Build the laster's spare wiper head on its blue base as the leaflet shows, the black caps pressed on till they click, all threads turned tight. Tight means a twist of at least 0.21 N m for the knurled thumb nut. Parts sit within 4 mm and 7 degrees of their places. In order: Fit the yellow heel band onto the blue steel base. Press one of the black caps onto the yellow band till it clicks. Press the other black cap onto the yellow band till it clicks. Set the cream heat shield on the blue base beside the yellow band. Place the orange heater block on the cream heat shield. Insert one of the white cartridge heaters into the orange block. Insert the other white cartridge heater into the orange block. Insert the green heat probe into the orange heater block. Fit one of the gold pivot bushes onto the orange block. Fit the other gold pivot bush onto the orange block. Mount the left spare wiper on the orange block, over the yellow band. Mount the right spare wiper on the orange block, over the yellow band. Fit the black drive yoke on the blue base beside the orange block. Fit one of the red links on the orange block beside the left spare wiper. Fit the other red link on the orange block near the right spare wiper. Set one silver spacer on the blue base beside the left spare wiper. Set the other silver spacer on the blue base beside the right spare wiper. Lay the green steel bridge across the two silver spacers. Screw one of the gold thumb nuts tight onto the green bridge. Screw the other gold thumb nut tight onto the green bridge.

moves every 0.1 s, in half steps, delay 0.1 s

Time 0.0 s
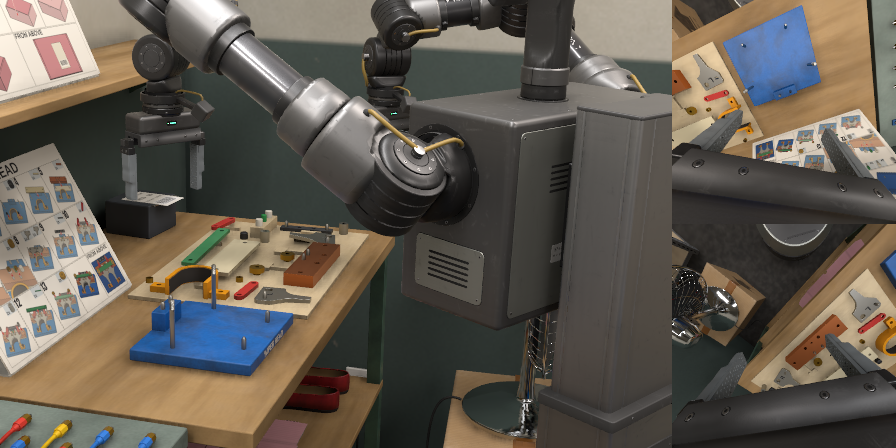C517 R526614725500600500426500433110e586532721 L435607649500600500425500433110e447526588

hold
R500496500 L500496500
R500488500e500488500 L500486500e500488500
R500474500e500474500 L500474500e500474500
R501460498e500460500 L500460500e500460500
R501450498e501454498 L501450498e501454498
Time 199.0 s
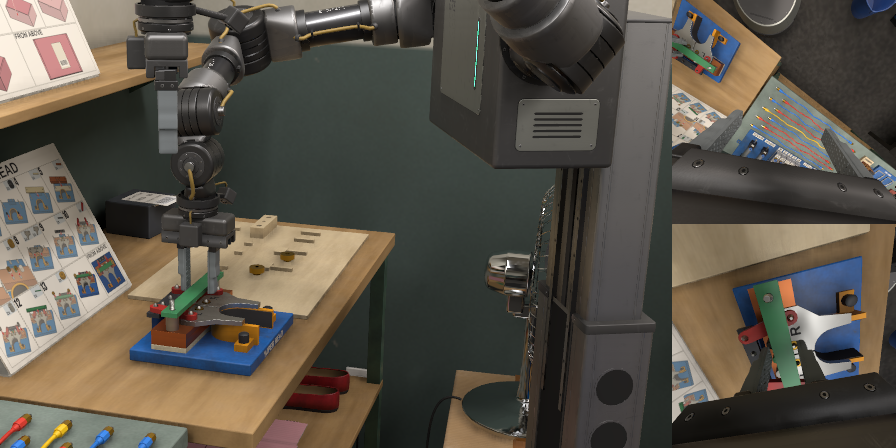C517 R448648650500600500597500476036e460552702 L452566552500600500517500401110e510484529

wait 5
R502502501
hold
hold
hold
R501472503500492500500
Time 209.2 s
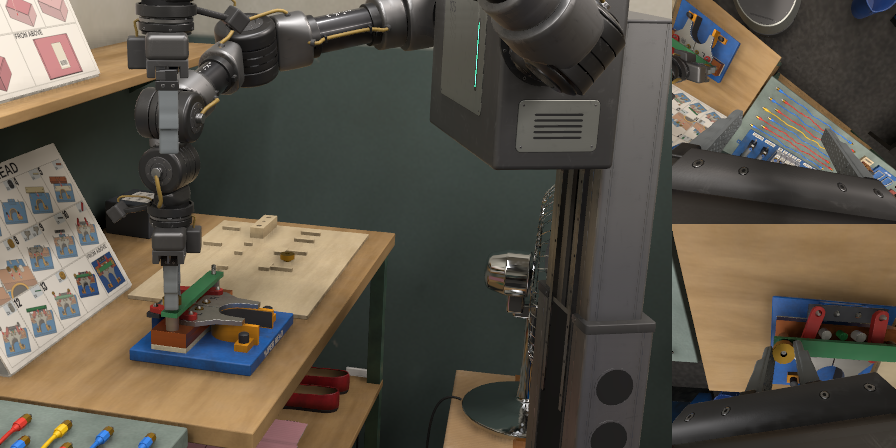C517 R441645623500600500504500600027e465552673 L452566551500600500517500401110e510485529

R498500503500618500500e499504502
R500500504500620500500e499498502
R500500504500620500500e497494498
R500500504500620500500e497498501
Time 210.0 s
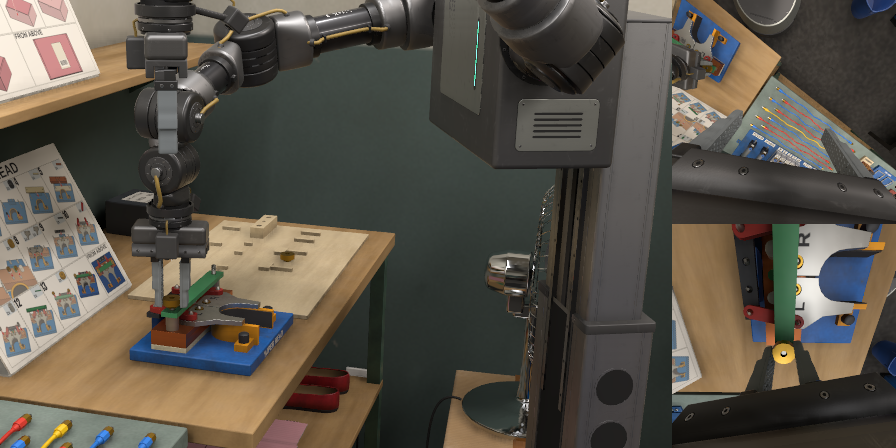C517 R441645623500600500599500489027e465552673 L452566551500600500517500401110e509485529

R501500506501620498500e498498499
R502500504501620498500e499492497
R502500504501616498500
R502500504501588498500e502506501
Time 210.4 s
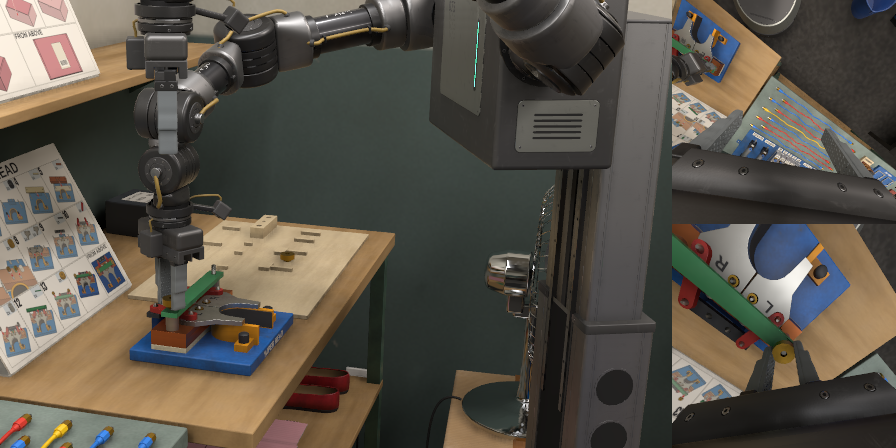C517 R441645623500600500560500420027e465552673 L452566551500600500517500401110e510485529

R502502504501560498510
R502502504500530500500
hold
hold
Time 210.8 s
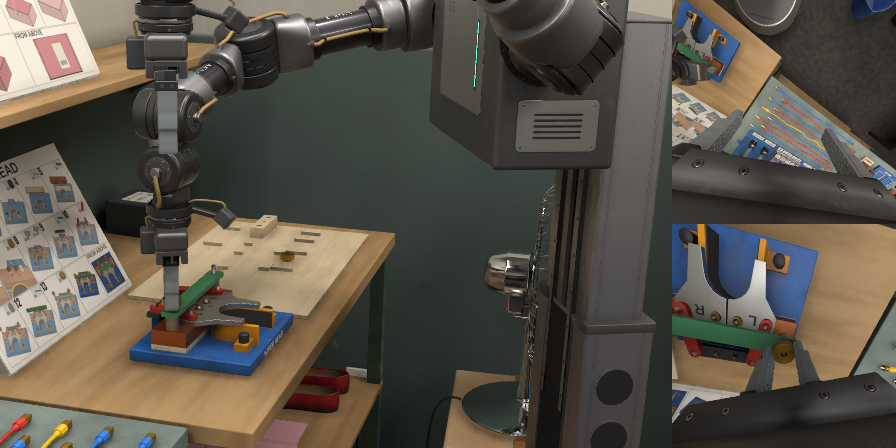C517 R441645623500600500518500402031e465553674 L452566551500600500517500401110e510485529

R500498500501492498500
R500498500501454498500
R501498498500410500500
R501500498500386500500
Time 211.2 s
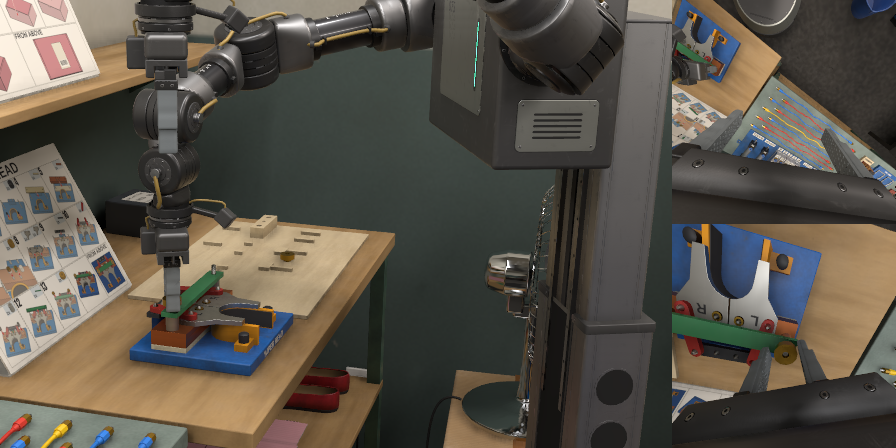C517 R441645623500600500528500404037e465553673 L452566552500600500517500401110e509485529

R502500501500380500500e498470492
R500500500500380500500
R500498500498378499500
R501500498498380499500
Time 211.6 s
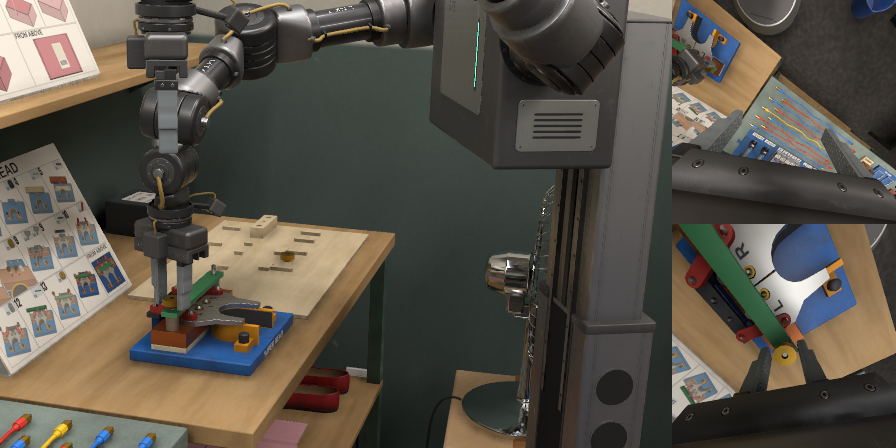C517 R441645623500600500588500453037e465548672 L452566552500600500517500401110e509485529

R500500500500380500500
R502500501500380500500
R502498501500380500500e502486497
R500498500500380500500e502498501
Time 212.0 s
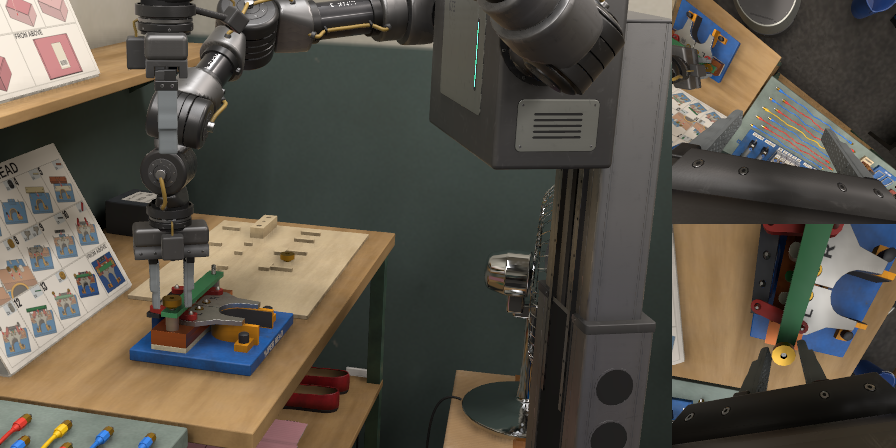C517 R441645623500600500594500533037e465543670 L452566552500600500517500401110e509485529

R500500500500380500500e502502501
R500500500500380500500e502502501
R500500500497380501500e498496503
R502500501498380499500e499498502
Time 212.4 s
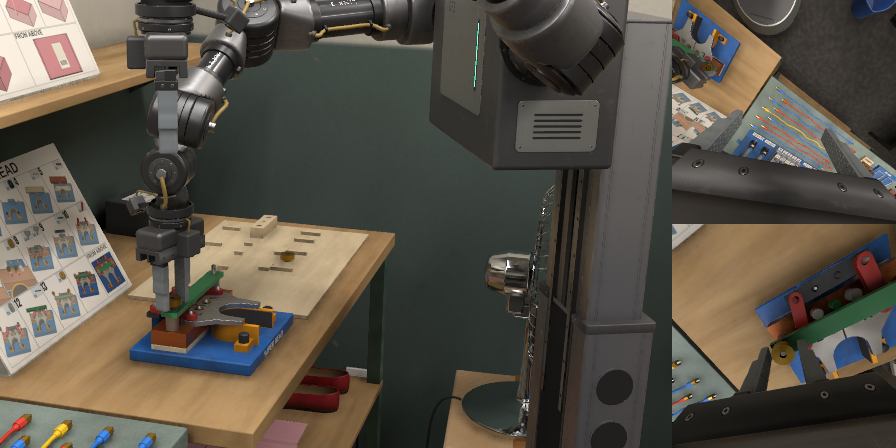C517 R441645623500600501540499592037e465543670 L452566552500600500517500401110e510485529

R500500500500380500500e501500498
R500500500500380500500e501502498
R500500500499380502500e497502501
R499500502500378500500e502498501
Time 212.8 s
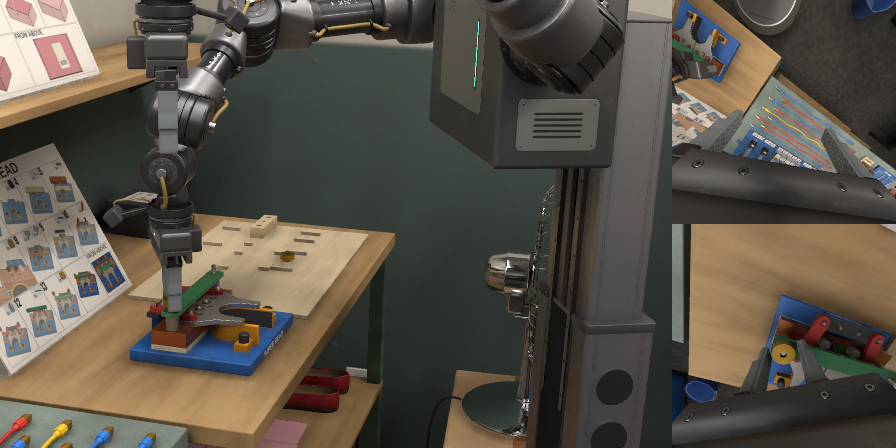C517 R441645623500600500460500592037e465542669 L452566552500600500517500401110e509485529

R501500503500380500500e500498500
R502500501500380500500e500500500
R500498500500380500500e501500503
R500500500500378500500e500502500
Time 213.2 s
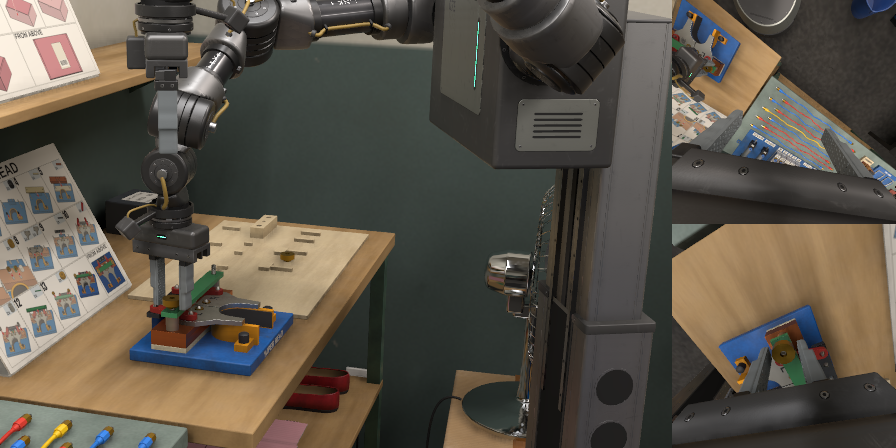C517 R441645623500600500406500533037e465542670 L452566552500600500517500401110e509485529

R500500500498378499500e499500502
R500500500498378499500e500496500
R500500500500384500500e501500498
R500498500500410500500
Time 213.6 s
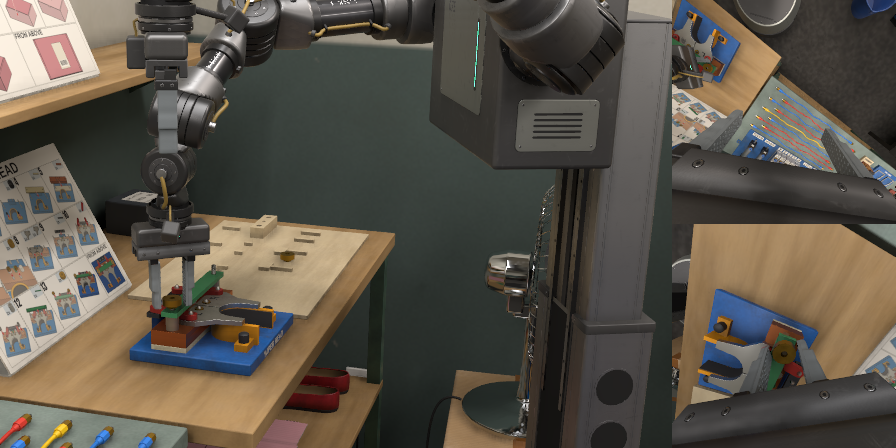C517 R441645623500600500412500453037e465542670 L452566552500600500517500401110e509485529

R500500500500442500500
R500500500500472500500
hold
hold
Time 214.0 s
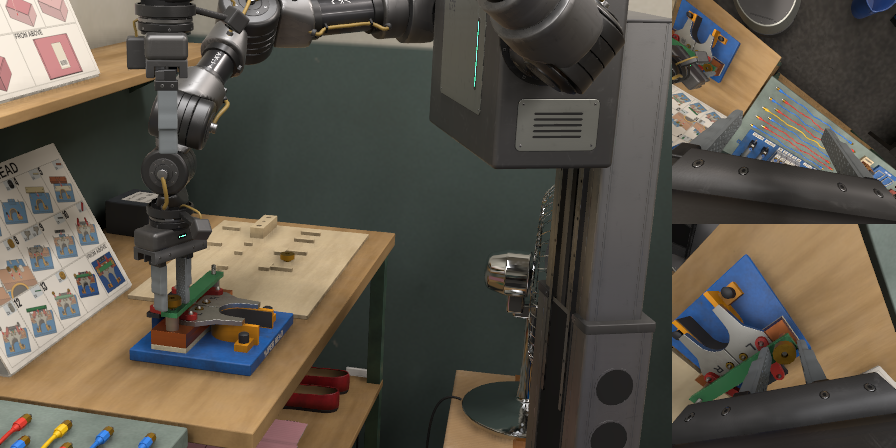C517 R441645623500600500442500418037e466541669 L452566552500600500517500401110e509485529

R502500501500500500463
hold
hold
hold
hold
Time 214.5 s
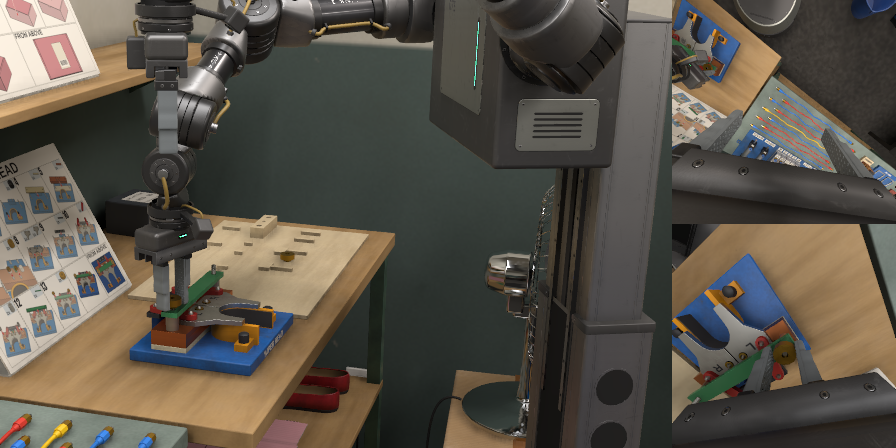C517 R441645623500600500443500418028e466541669 L452566552500600500517500401110e509485529

hold
hold
hold
R501500503500546500500
R501498503500590500500
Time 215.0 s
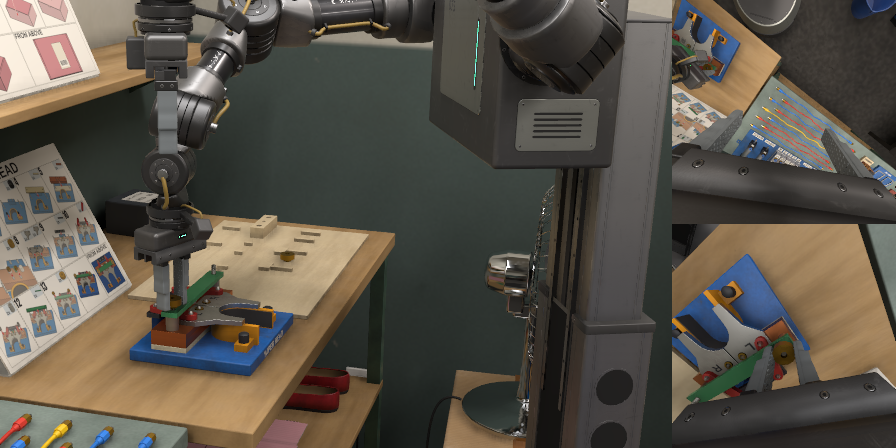C517 R441645623500600500442500419027e466541669 L452566551500600500517500401110e509485529

R501498503500616500500
R501498503500616500500
R501498503500618500500
R501498503500618500500
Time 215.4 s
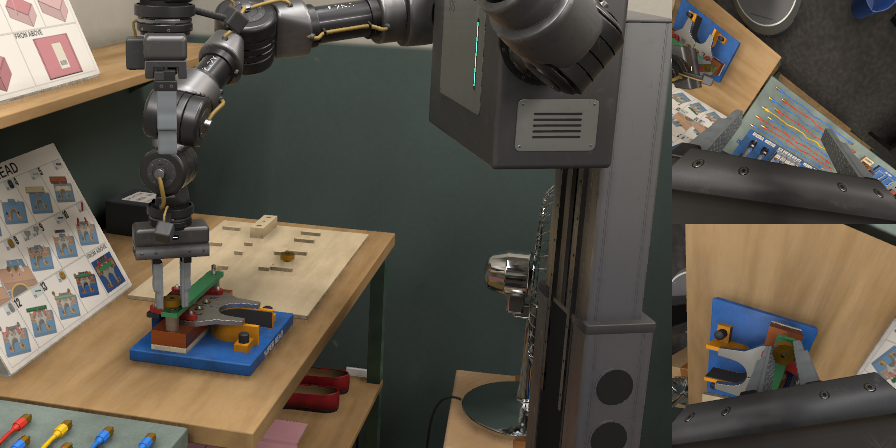C517 R441645623500600500402500482027e465546671 L452566551500600500517500401110e509485529

R501498503500620500500
R501498503500618500500
R501498503500618500500e501516503
R501498503501618498500e501504498
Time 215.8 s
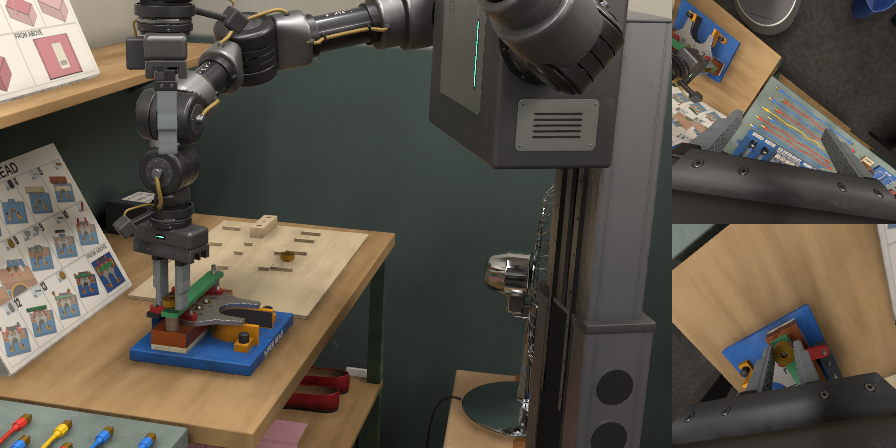C517 R441645623500600500419500559027e465552673 L452566551500600500517500401110e509485529

R501498503501618498500e501500498
R501498503500618500500e499500502
R501498503500620500500e498496499
R501498503500618500500
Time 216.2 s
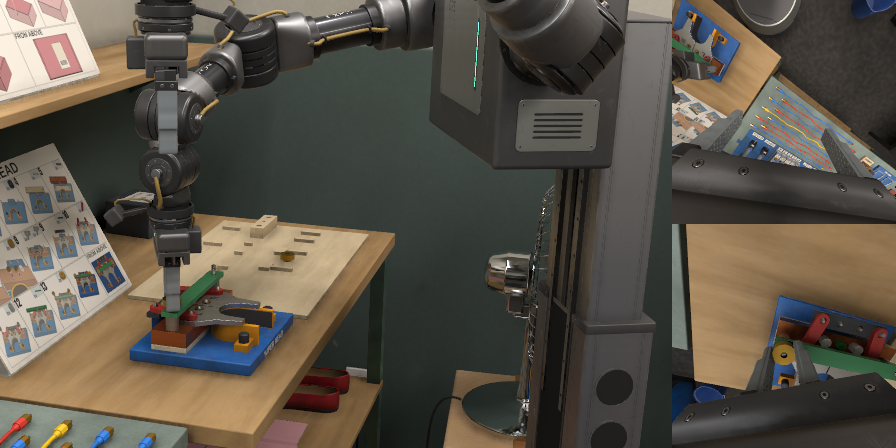C517 R441645623500600500487500599027e465553673 L452566551500600500517500401110e509485529

R501498503500620500500e498500499
R501498503501620498500e501496498
R501498503500618500500e498492496
R501498503500618500500e498498499
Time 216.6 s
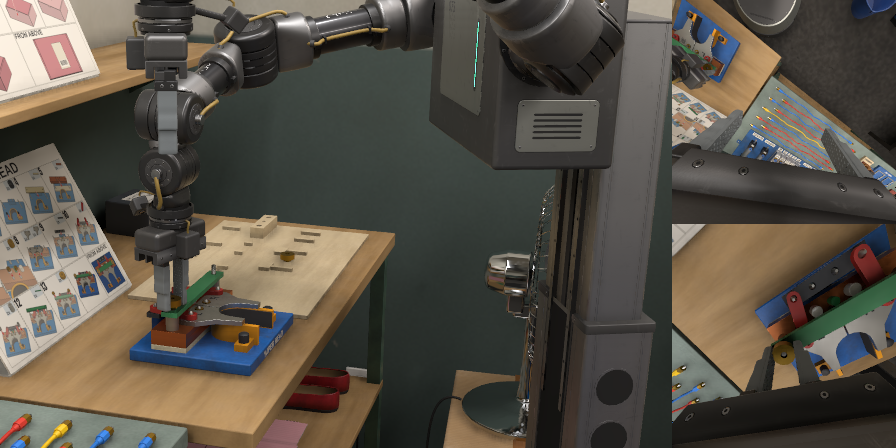C517 R441645623500600500563500578027e465552673 L452566551500600500517500401110e509485529

R501498503500618500500e498498499
R501498503500620500500e500500500
R501498503500618500500e500500500
R501498503500618500500e500502500
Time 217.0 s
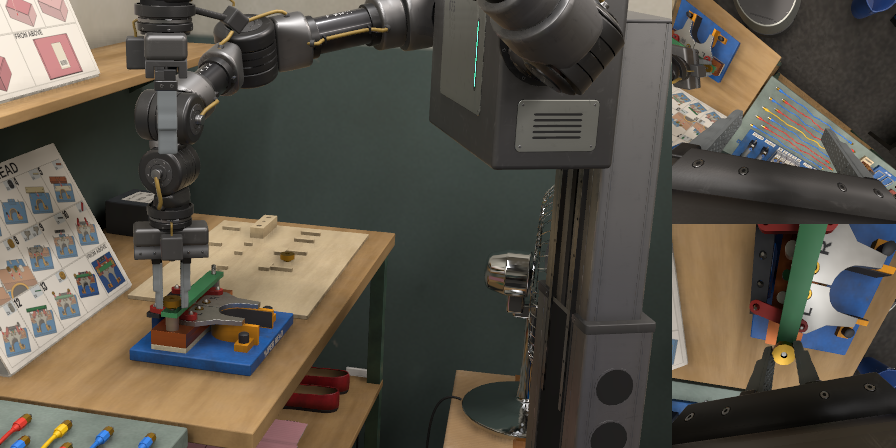C517 R441645623500600500600500509027e465552673 L452566551500600500517500401110e510485529

R501498503500618500500e498498499
R501498503500620500500e498496499
R501498503500620500500e499500502
R501498503500614500500
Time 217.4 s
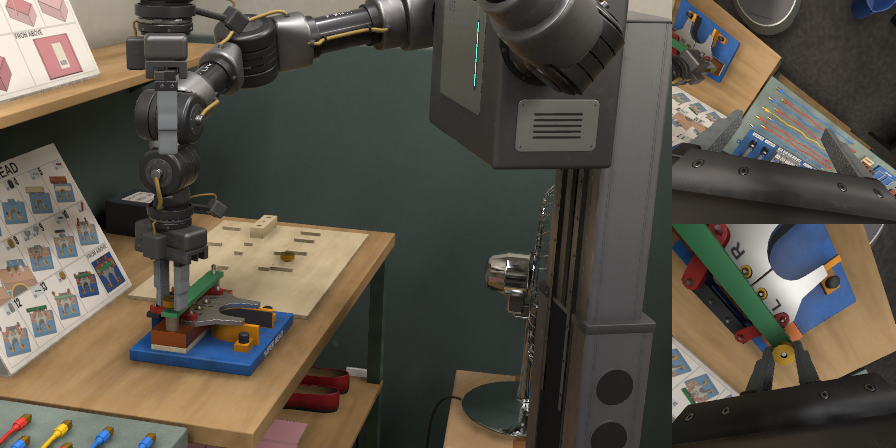C517 R441645623500600500575500434027e465552673 L452566551500600500517500401110e509485529

R501498503500588500500
R501498503500558500510
R501500503500530500500
hold
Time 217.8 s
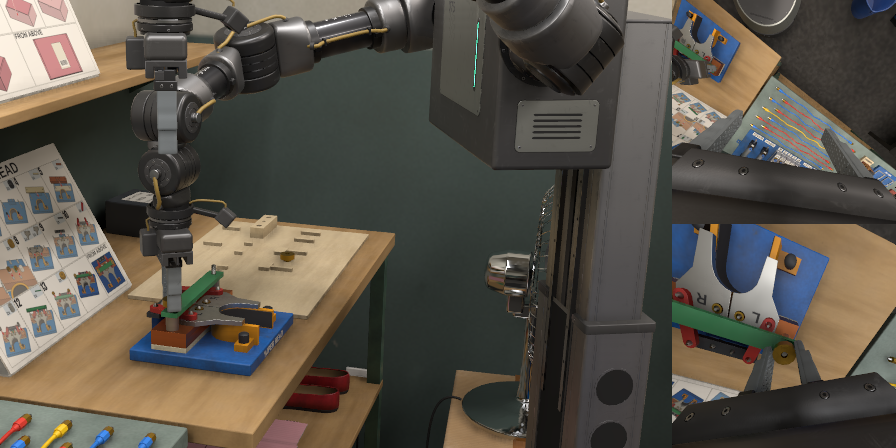C517 R441645623500600500530500404036e466555674 L452566551500600500517500401110e510485529

hold
R501500498500492500500
R501498498500454500500
R500498500500410500500
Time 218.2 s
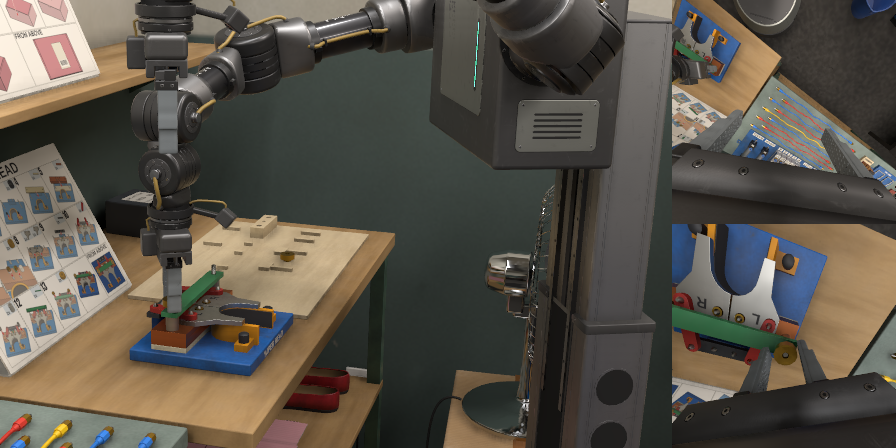C517 R441645623500600500531500405037e466555674 L452566552500600500516500401110e509485529

R500498500500386500500e497470493
R500500500500380500500
R500500500500380500500
R502500501500380500500
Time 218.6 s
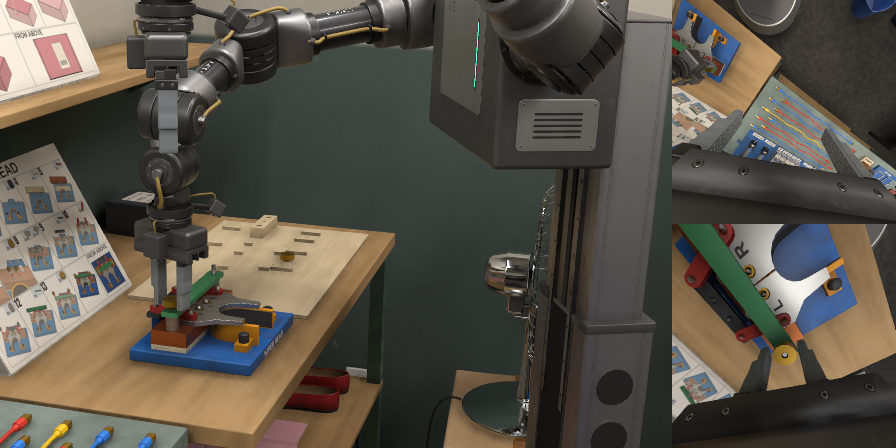C517 R441645623500600500588500453037e465551673 L452566552500600500517500401110e509485529

R502500501500380500500e499466490
R500498500500378500500
R500498500500380500500
R500498500500380500500e500486493
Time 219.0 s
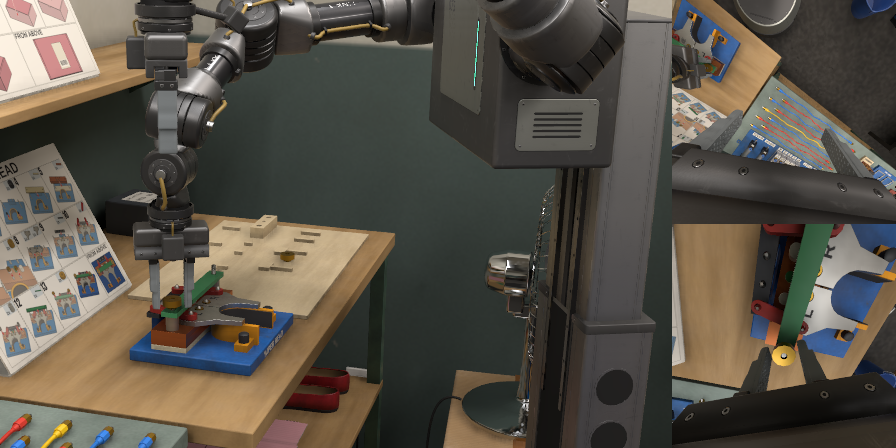C517 R441645623500600500595500533037e465545671 L452566552500600500517500401110e509485529

R500500500500380500500e501494498
R502500501500378500500e499500502
R500500500500380500500e501504503
R500500500500380500500e500504500
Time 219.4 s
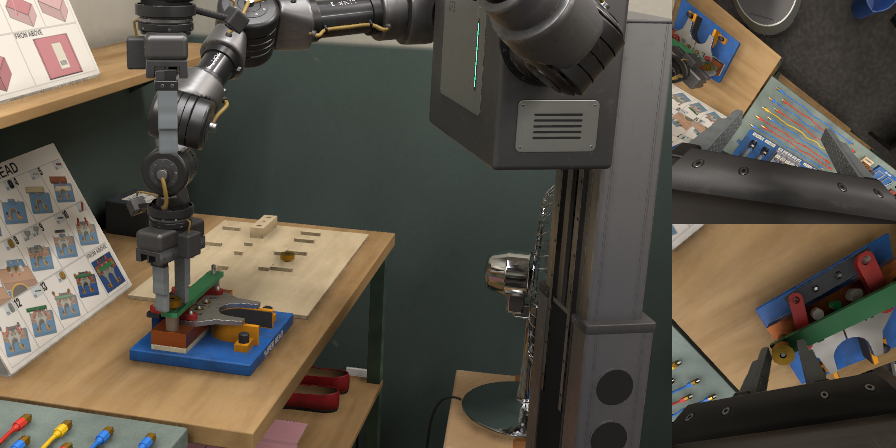C517 R441645623500600500540500592037e465543670 L452566552500600500517500401110e510485529

R500500500500380500500
R500500500500380500500e501496498
R502500501500380500500e500502504
R502500501498380499500e497506505
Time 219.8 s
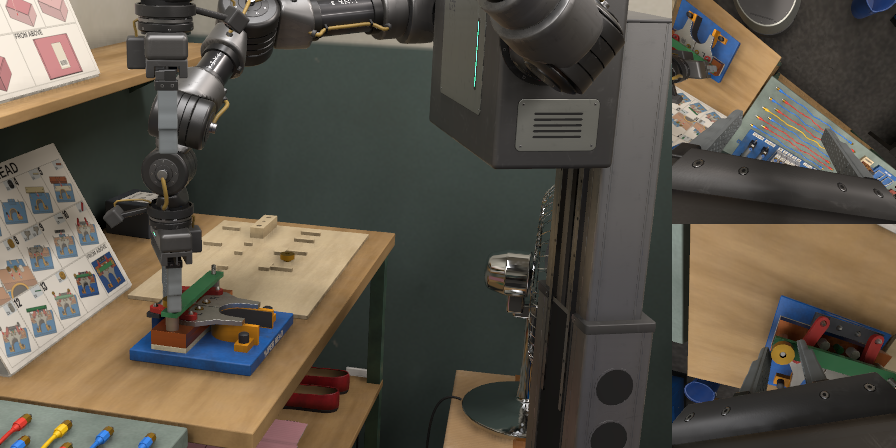C517 R441645623500600500460500592037e466542669 L452566551500600500517500401110e509485529

R499500502500378500500e500500500
R500500500500380500500e501500498
R501500498500378500500e500500496
R500498500500380500500e500498500
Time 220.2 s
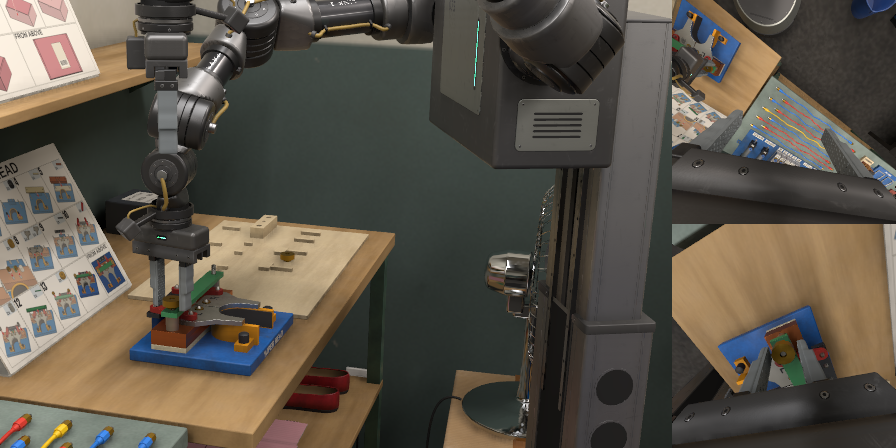C517 R441645623500600500406500533037e465543670 L452566552500600500517500401110e509485529

R500498500500378500500e501500503
R502500501500380500500e500498500
R502500501500380500500e500498500
R500500500500384500500
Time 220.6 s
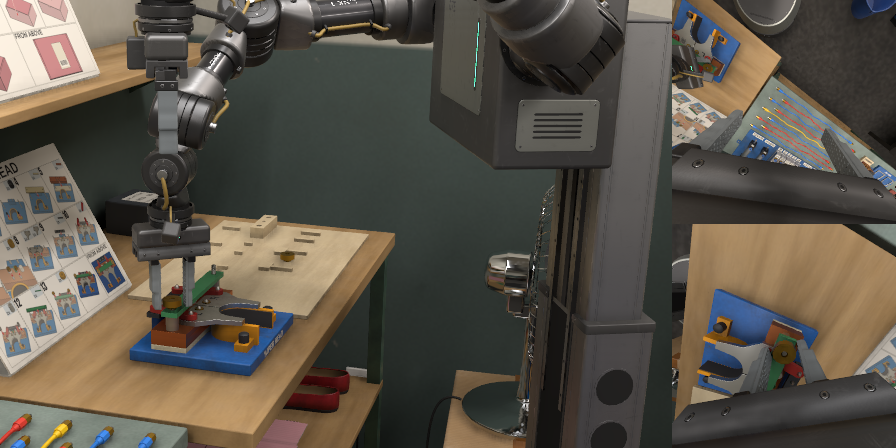C517 R441645623500600500412500453037e465542670 L452566552500600500517500401110e509485529

R500500500498408499500e499492497
R500498500500440500500
R500498500500470500500
hold
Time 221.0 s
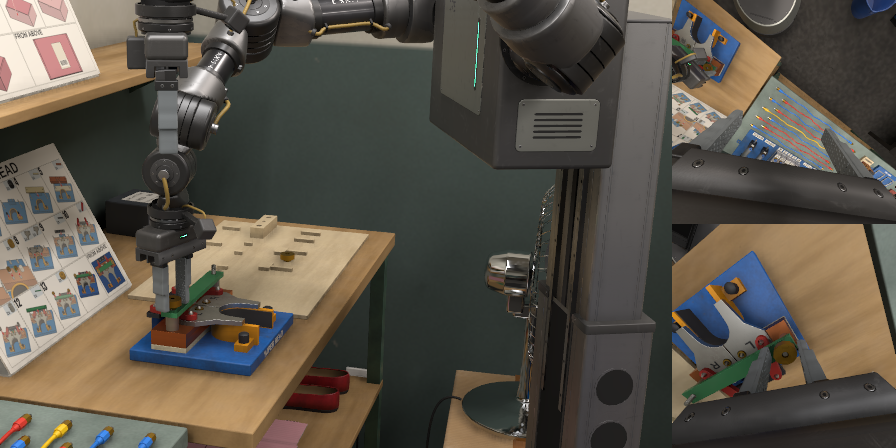C517 R441645623500600500450500413037e466541669 L452566551500600500517500401110e509485529

hold
R500500500500502500463
hold
hold
hold
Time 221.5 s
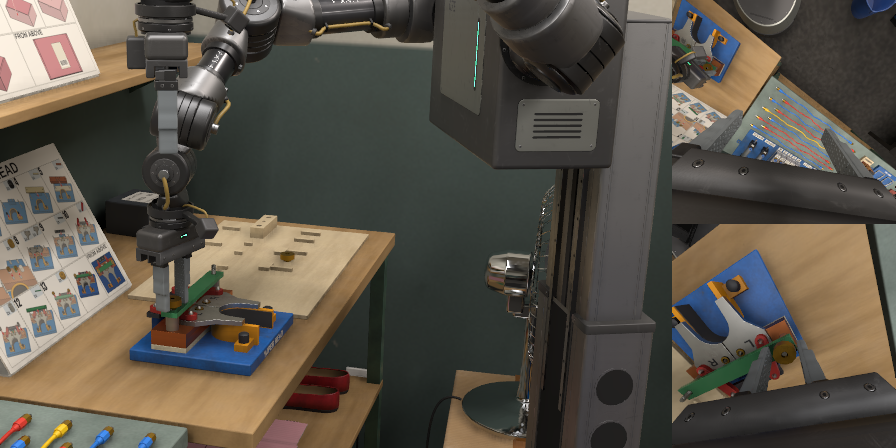C517 R441645623500600500452500413029e466540669 L452566552500600500517500401110e509485529

R501500503
hold
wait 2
R501500503500546500500
R501500503500590500500
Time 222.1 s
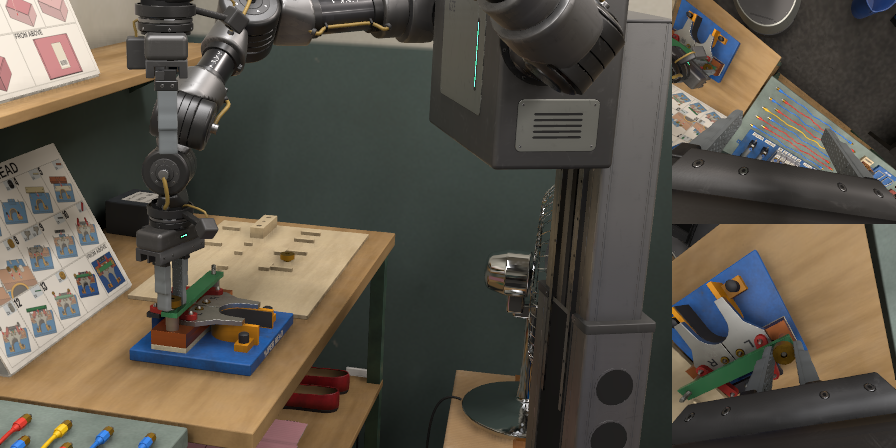C517 R441645623500600500450500413027e466540669 L452566551500600500517500401110e509485529

R501500503500618500500
R501500503500620500500
R501500503500622500500
R501500503500622500500
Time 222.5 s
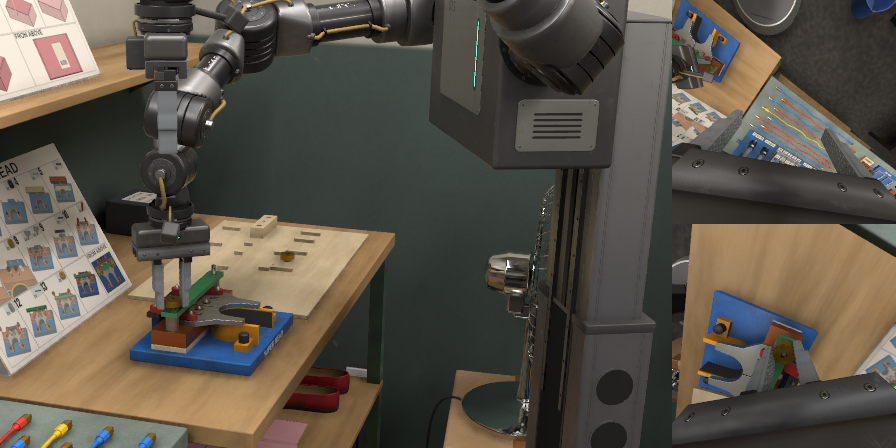C517 R441645623500600500404500473027e465545671 L452566551500600500517500401110e510485529

R501500503500622500500
R501500503500620500500
R501500503500620500500e501518503
R501500503500620500500
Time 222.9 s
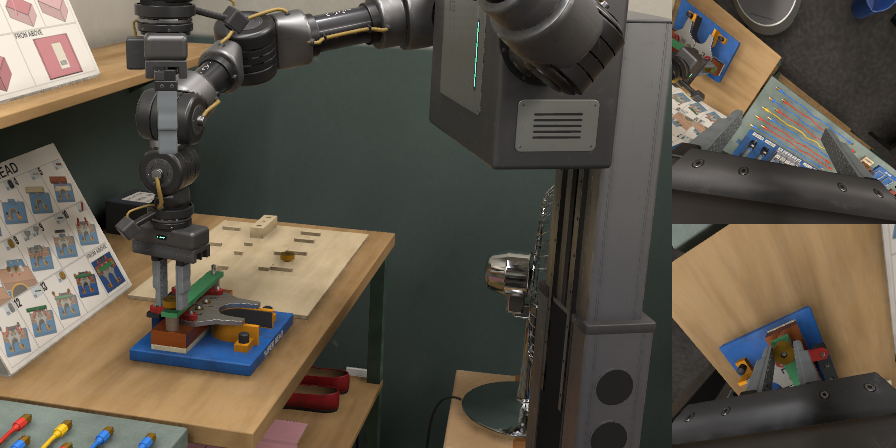C517 R441645623500600500415500553027e465551673 L452566551500600500517500401110e509485529

R501500503500620500500e500506500
R501500503500618500500e500498500
R501500503500620500500e500494500
R501500503500620500500e500498500
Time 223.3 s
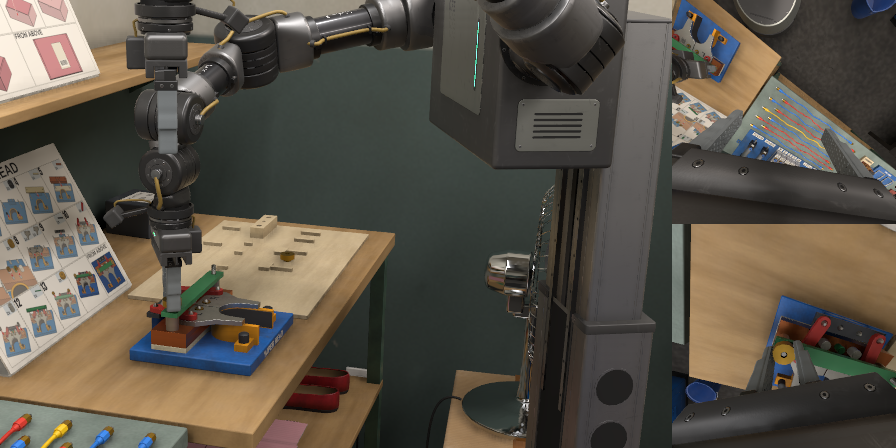C517 R441645623500600500480500598027e465553673 L452566551500600500517500401110e509485529

R501500503500622500500e500500500
R501500503500620500500e499498502
R501500503500620500500
R501500503500620500500
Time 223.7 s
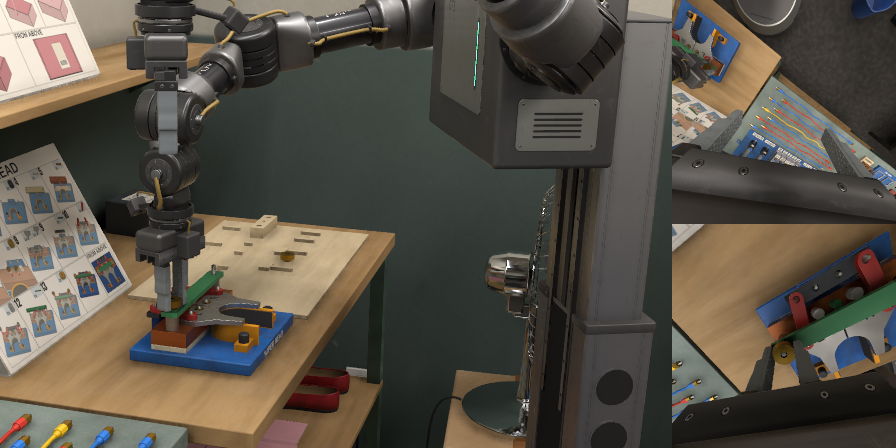C517 R441645623500600500558500581027e466552673 L452566551500600500517500401110e509485529

R501498503500622500500e502518504
R501498503500620500500e502508501
R501498503500620500500e500498500
R501498503500620500500e499496502
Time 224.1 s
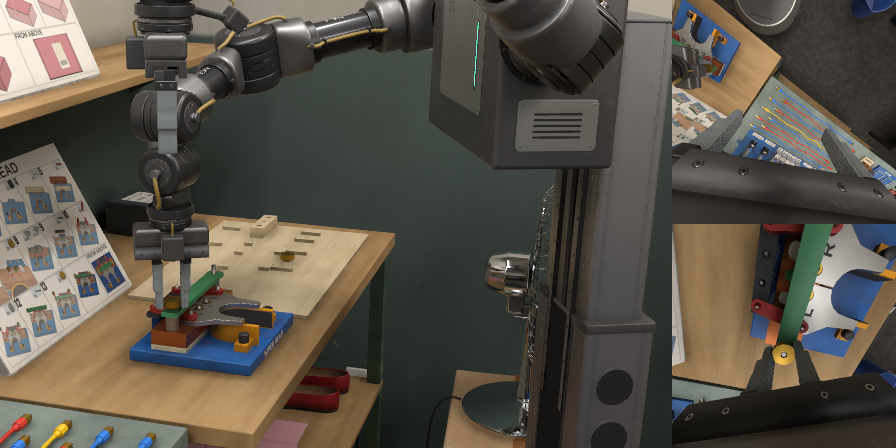C517 R441645623500600500599500512027e466555674 L452566551500600500517500401110e509485529

R501498503500620500500e499500502
R501498503500620500500e499498502
R501498503500620500500e500498500
R501498503500614500500e500500500
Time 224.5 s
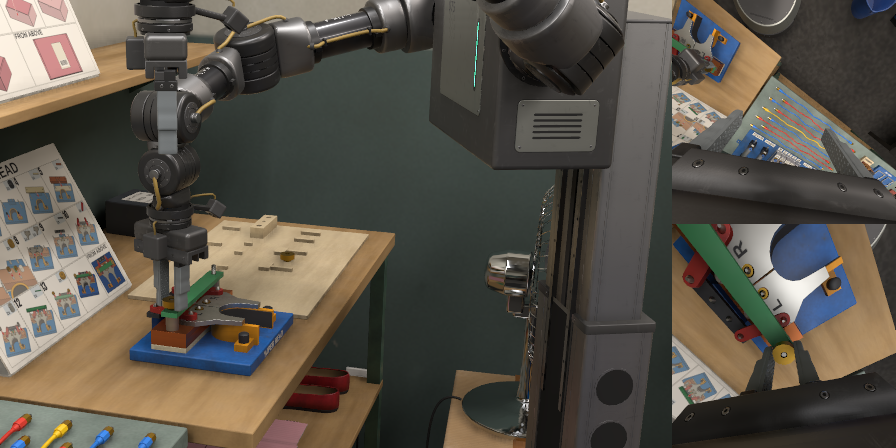C517 R441645623500600500577500436027e466555674 L452566551500600500517500401110e510485529

R501500503500592500500
R501500503500560500510
R501500503500530500500
hold
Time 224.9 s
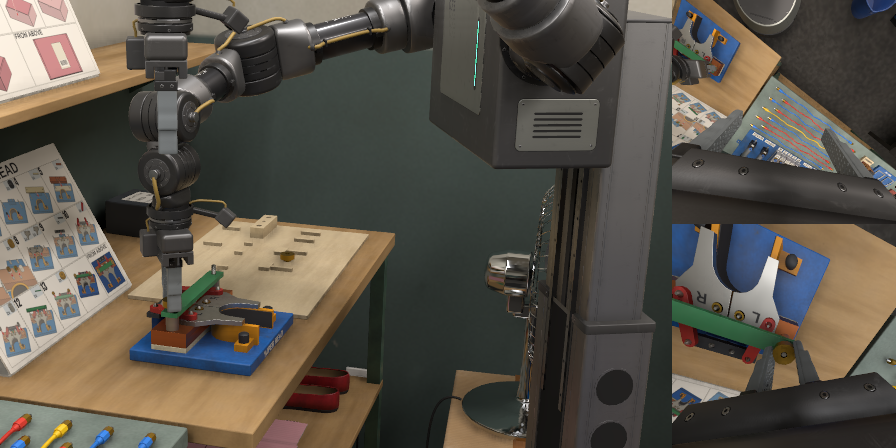C517 R441645623500600500531500405029e466556674 L452566551500600500517500401110e509485529

hold
R500500500500492500500
R501500498500454500500
R501500498500410500500
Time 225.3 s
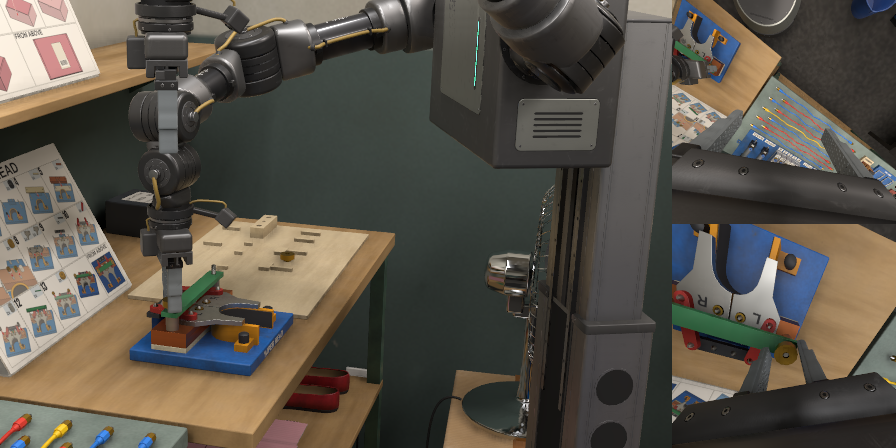C517 R441646624500600500533500406037e466557674 L452566552500600500517500401110e509485529

R501500498500384500500
R499498502500378500500e496468495
R500498500500380500500
R500498500500380500500
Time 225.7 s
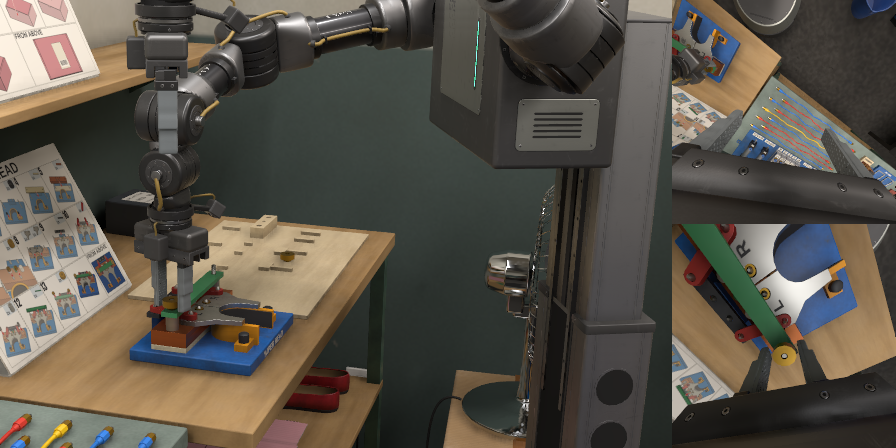C517 R441646623500600500589500455037e466553673 L452566552500600500517500401110e509485529

R501500498500380500500
R500500500498382499500e498470489
R500498500498380499500
R501498503500380500500
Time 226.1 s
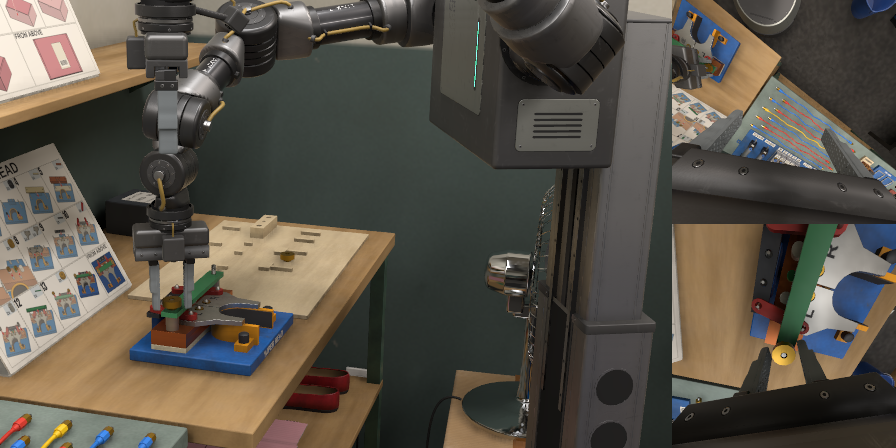C517 R441646623500600500594500535037e465547671 L452566552500600500517500401110e509485529

R502500501500380500500e503484495
R500500500500380500500e502494497
R500500500500380500500e502500501
R500500500499380502500e497502501
